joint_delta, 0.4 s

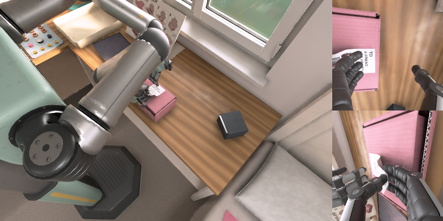R joints 99 -11 -132 117 -76 -45 44, 468 -12 893, 67 0 -74, -74 -1 -67, 0, tips 0 -9 144, 23 1 145, 0 5 147, -23 3 145. L joints 100 3 -120 77 -60 8 -14, 601 7 920, 14 0 -99, 99 1 14, 100, tips 0 59 145, 23 -57 146, 0 -58 146, -23 -58 146. Torso joints 785. Base. Camera 148 -462 1696, 36 33 -87, 72 -69 3

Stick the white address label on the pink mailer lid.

R501501500500501501499500t500504499i500500500m500490496r500499500 L460467492467516477506500t500500500i500500500m500500500r500500500 B500500500
